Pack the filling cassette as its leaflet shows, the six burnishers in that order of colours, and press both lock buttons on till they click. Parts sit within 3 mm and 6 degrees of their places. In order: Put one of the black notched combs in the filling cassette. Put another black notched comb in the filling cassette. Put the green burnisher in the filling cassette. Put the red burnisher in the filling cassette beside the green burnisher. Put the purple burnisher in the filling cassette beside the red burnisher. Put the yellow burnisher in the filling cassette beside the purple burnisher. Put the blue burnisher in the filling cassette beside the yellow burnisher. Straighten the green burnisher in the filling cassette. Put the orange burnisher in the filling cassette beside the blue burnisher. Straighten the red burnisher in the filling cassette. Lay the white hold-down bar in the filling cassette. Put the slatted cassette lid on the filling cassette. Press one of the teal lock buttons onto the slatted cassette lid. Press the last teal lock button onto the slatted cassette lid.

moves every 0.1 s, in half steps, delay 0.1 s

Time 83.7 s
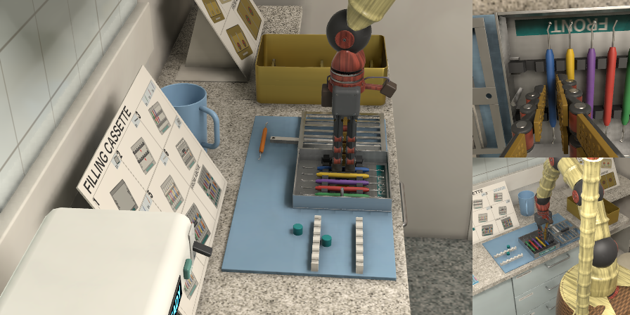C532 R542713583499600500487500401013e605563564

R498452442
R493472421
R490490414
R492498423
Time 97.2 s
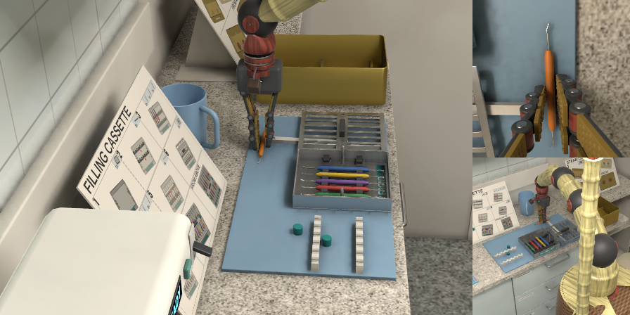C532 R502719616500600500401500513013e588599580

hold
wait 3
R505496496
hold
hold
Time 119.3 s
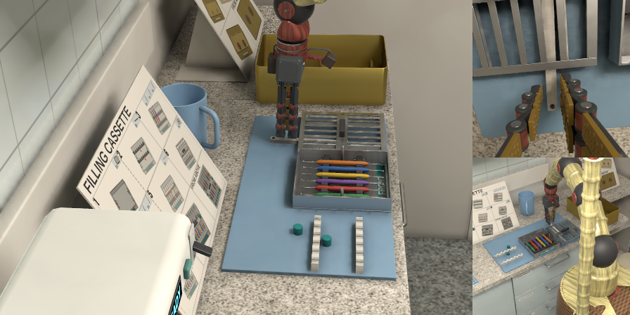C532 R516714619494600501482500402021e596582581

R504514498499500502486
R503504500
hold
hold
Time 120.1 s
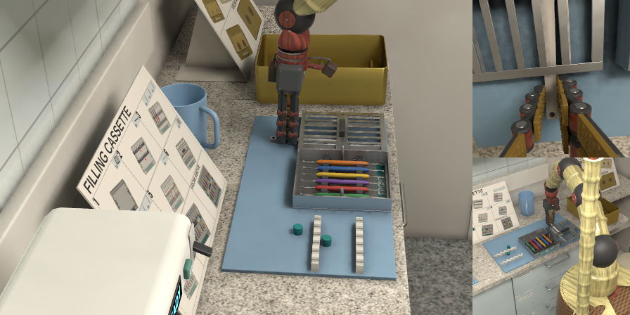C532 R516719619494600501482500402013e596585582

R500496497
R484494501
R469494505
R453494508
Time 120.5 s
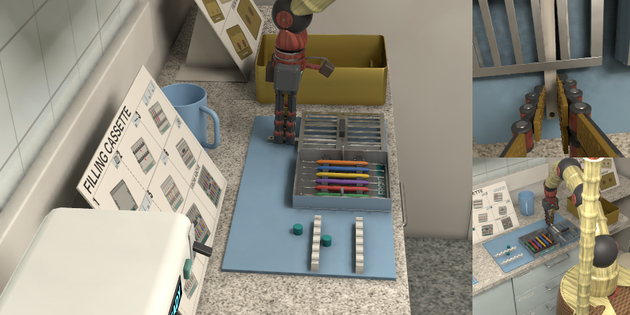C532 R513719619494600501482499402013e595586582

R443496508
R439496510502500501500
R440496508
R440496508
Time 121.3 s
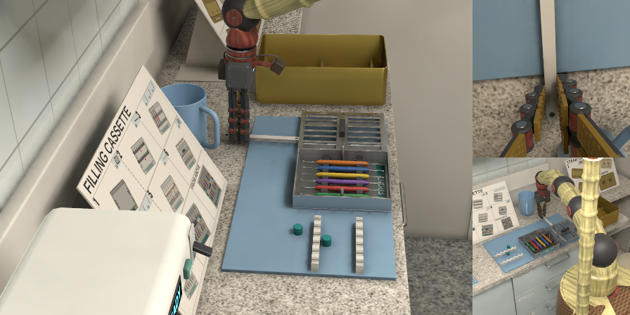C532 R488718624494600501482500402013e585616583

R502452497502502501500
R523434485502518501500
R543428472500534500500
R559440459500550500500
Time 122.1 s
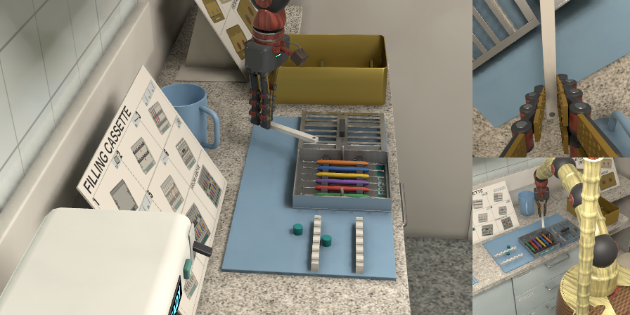C532 R506704611494600505434499425013e593582576

R595496433498572499500
R595496433498572499500
R597496434497572498500
R593496436498570499500
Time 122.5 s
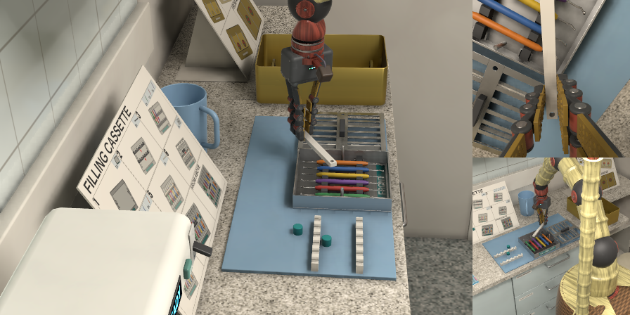C532 R528704596497600506403499474013e603563566

R585498440500564497500
R566502454500550497500
R541510470498532499500
R519510487498516499500
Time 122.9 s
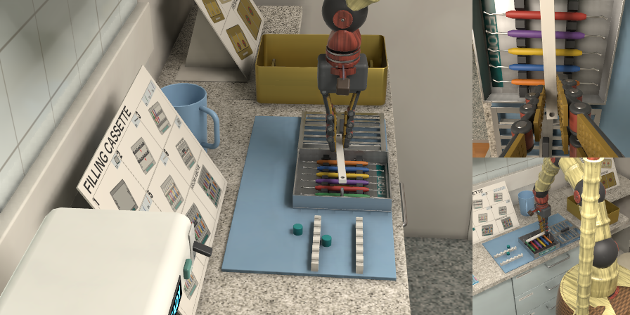C532 R541705586500600507401499510013e608558561

R508504496
hold
hold
hold
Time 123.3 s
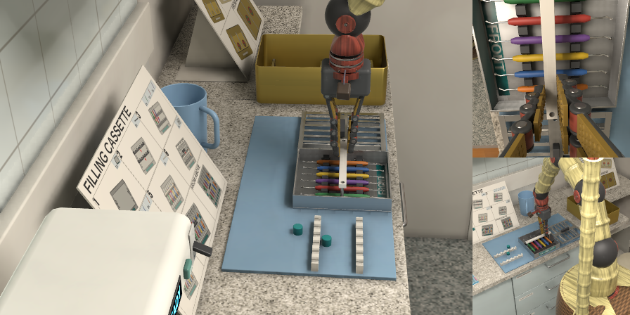C532 R542706585501600506401500513013e608558561

hold
hold
R501500498
R500504500
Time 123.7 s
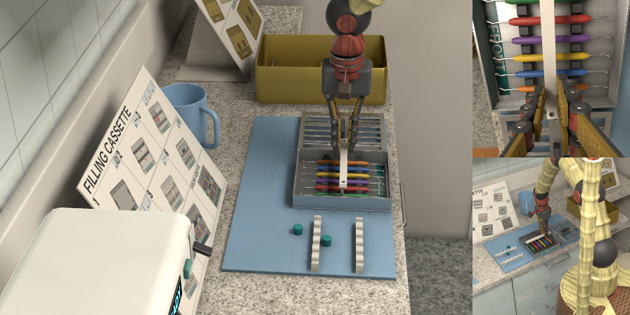C532 R542706585501600506401500513013e608558561

R501506498
R503506500
R504508498
R504508498
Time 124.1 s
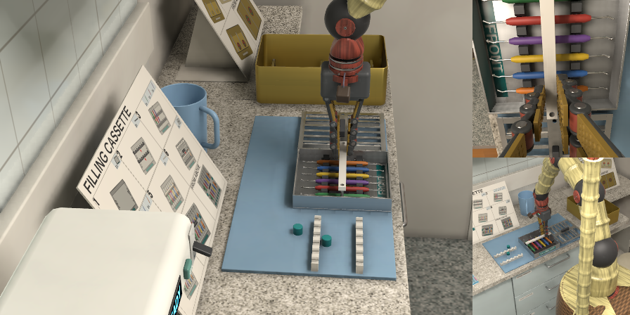C532 R542708586501600506401500513013e607559562

R502508497
R501506498
R501506498
R504508498
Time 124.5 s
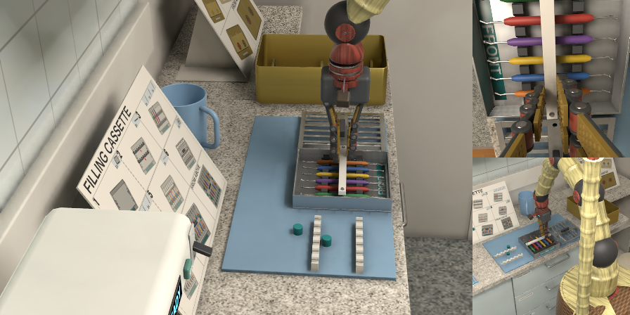C532 R542710586501600506401500513013e606561562

R504508498
R504508498
R502508497
R502508497
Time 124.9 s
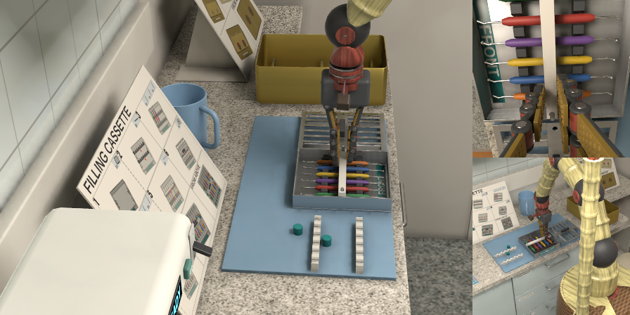C532 R542713586500600505401500513013e606562563

hold
hold
hold
hold
R502496497499498502510
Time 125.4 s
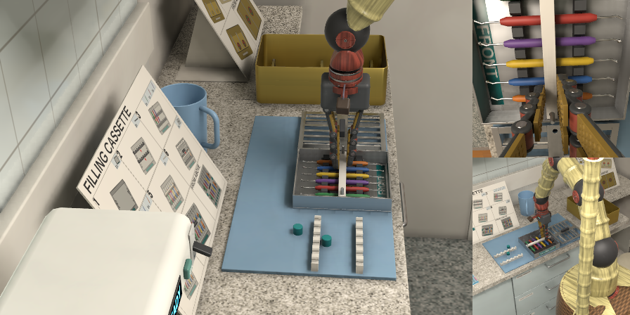C532 R542714586501600506401500513013e605563562

R501496498499498502505
R504496498
hold
R501496498500500500500
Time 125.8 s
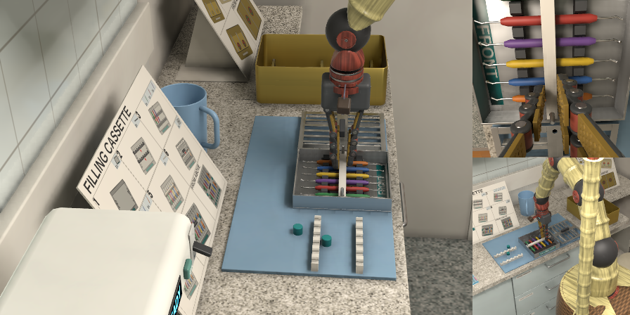C532 R542714585500600506401499512017e605563562

hold
R503492500
R503470500
R504446505
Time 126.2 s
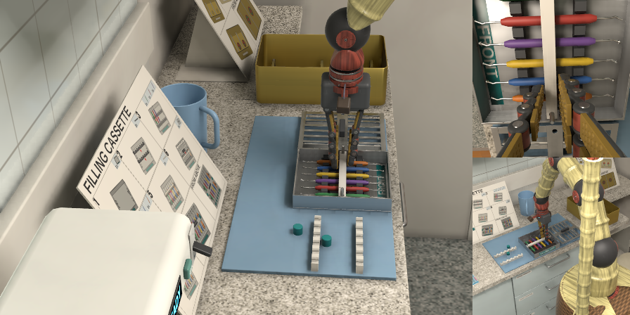C532 R542712586500600506401499512018e606561562

R507444532
R512458563497500500500
R511478584496502499500
R509490593494502501500
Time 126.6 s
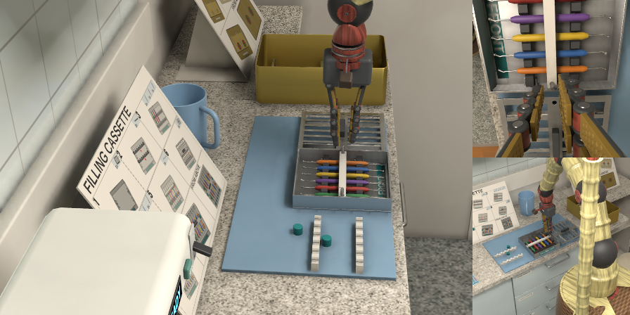C532 R543703594499600505401499512018e610557565

R511498594496500499500
R512498590496500499500
R511500577497500500500
R510506564499500502500
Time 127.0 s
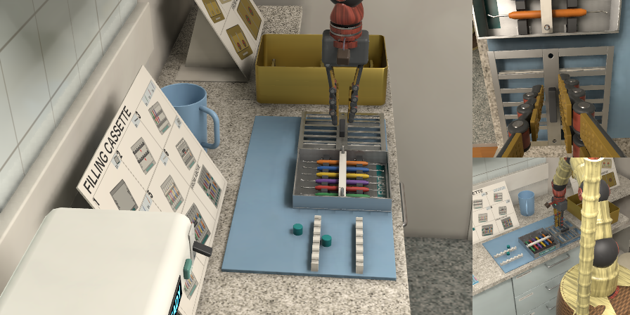C532 R545703614500600500401500513018e611560577

R507510537499500502500
R504512515
R500508503
R503502500
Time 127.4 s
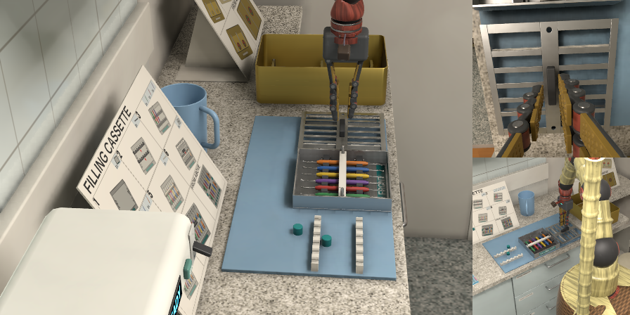C532 R546707622499600499401499513018e611564583

R504496498
hold
hold
hold
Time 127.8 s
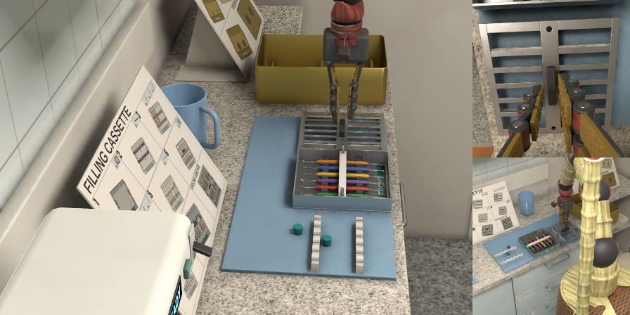C532 R546706622499600500401499513019e612564583

R501510498
R501522498
R501530498
R501528498
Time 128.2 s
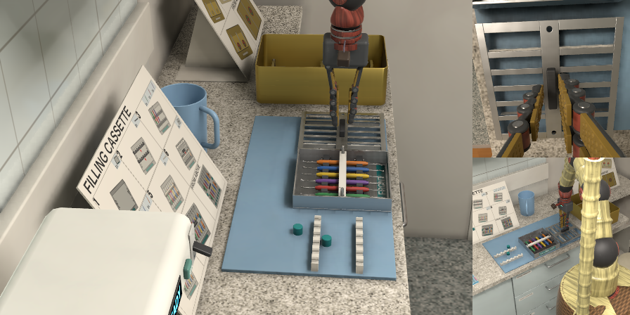C532 R546710622499600500401499513018e610566584

R504524498
R504514498
R503504500
hold
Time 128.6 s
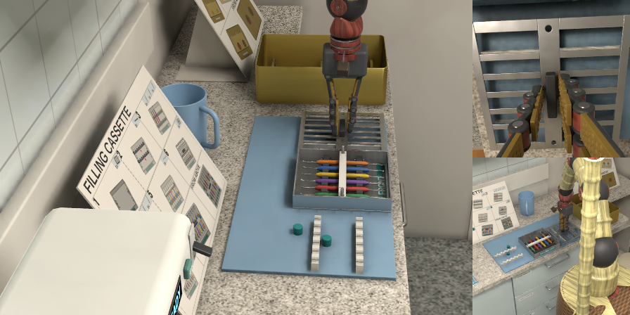C532 R546715622499600500401499513018e609569585

hold
R501496498500500500488
hold
hold
hold
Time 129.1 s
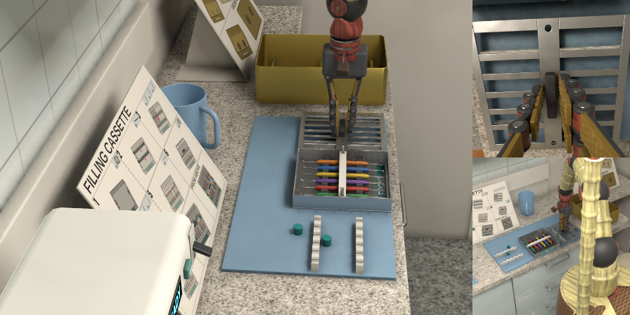C532 R546715622499600500401499513018e609570585

hold
hold
R504492498
R504474498
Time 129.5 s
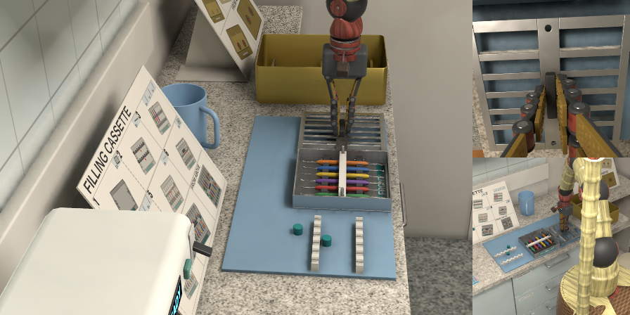C532 R546715622499600500401499513012e609570585

R502454494
R497438470
R496440440
R494458417
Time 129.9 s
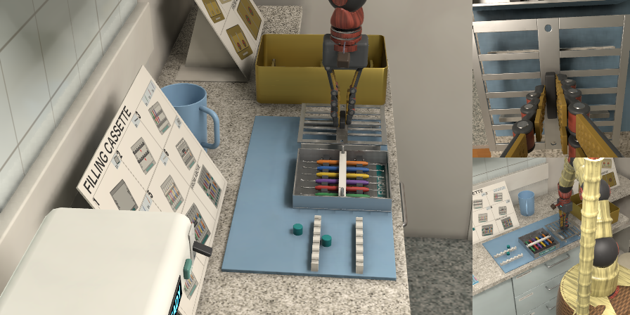C532 R545706618499600500401499513012e612562580

R493480404
R491494400
R491496400
R492496398
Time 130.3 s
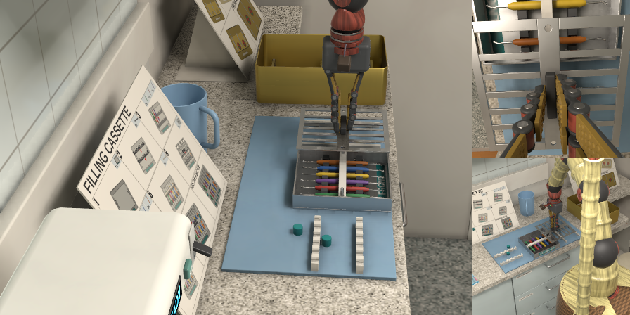C532 R543703598499600500401499513012e610557569

R494496399
R494496409500500500500
R495498425
R497506449
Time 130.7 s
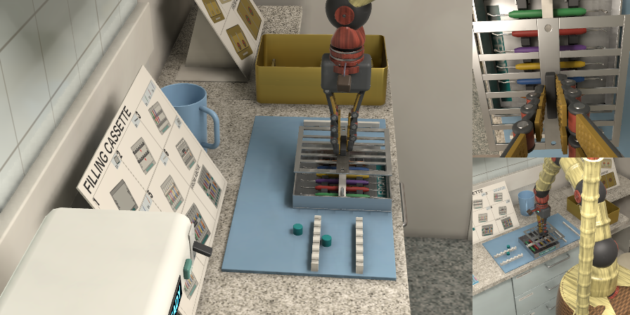C532 R541703580499600501401499513012e609556560

R500510473
R501506491
hold
hold
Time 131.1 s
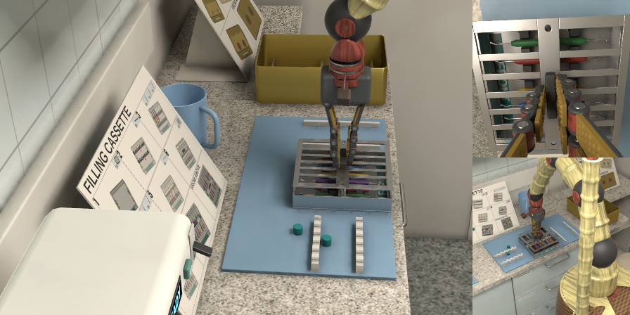C532 R540705573500600500401500513012e608557557

hold
hold
R502500497
R502502497
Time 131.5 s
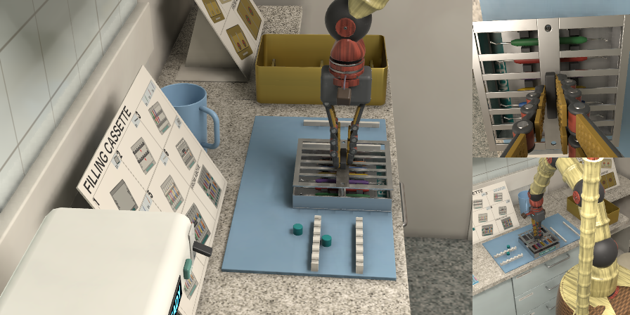C532 R540705573499600500401499513012e608557557

R503504500
R503504500
R503506500
R501506498
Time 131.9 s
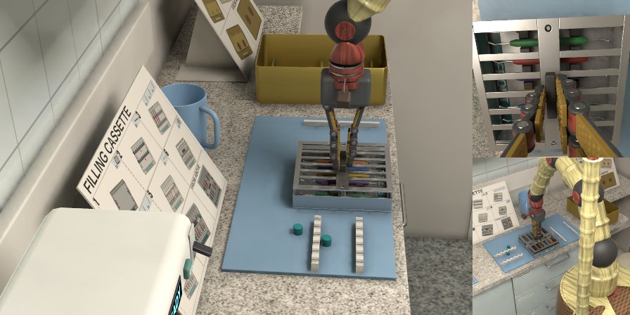C532 R540707573500600500401500513012e607558557

R501506498
R502506497
R504506498
R504504498
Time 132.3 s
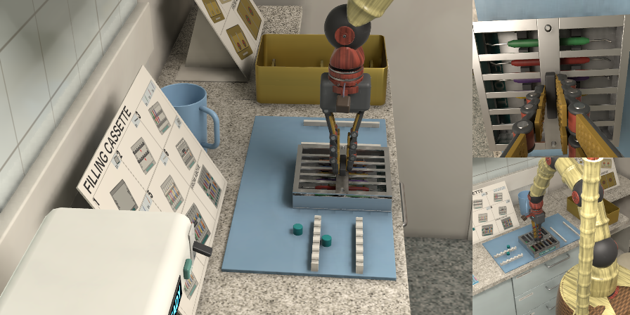C532 R540709573500600500401500513012e606559557

R503500500
hold
R501496498500500500500
hold
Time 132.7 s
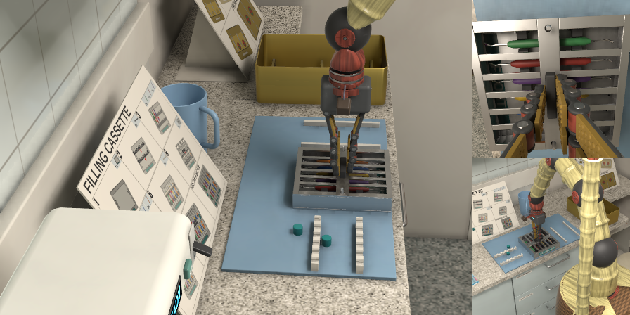C532 R540710573499600500401500513012e606560558

hold
R503498500500500500510
R503498500500500500505
hold
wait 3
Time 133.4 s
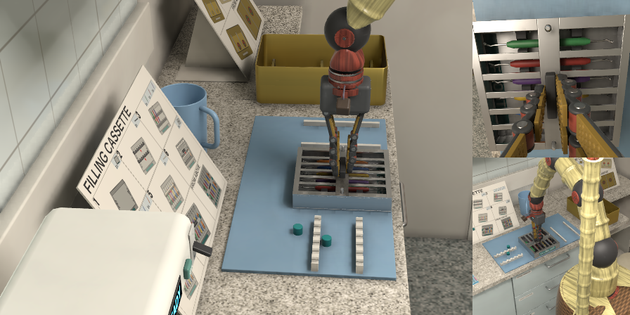C532 R540711573500600500401500513017e606560558

R504492498
R504480498
R499466492500496500509
R479460465500478500500
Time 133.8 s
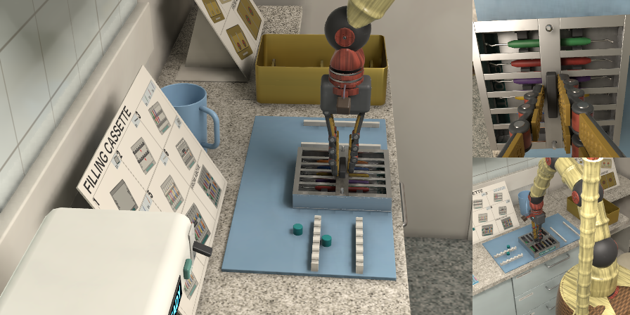C532 R541709573500600499401500513017e606559558

R459464434500458500500
R444478410502440501500
R440490402500430500500
R441498401500428500500
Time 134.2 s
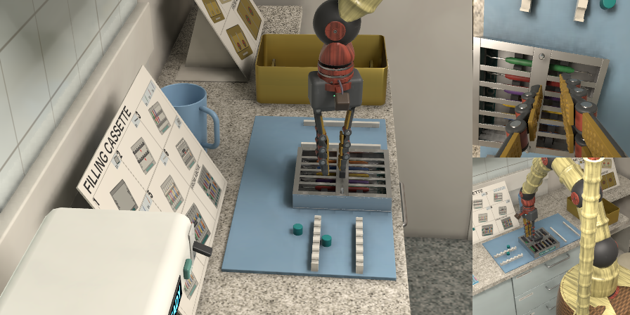C532 R533703562499600500401499485025e605558550

R440498405499428502500
R447508413499432502500
R457522427499440502500
R474530457499462502500
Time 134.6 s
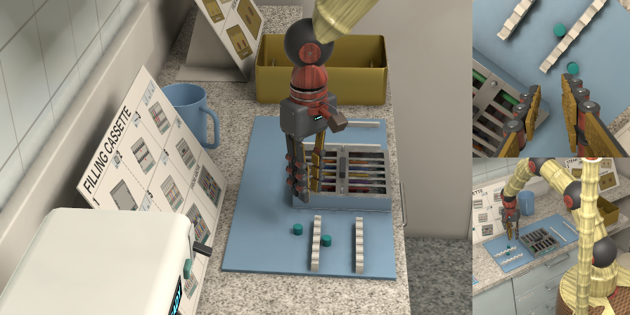C532 R520704542500600500421500438026e598564540

R490528483
R500516500
hold
hold
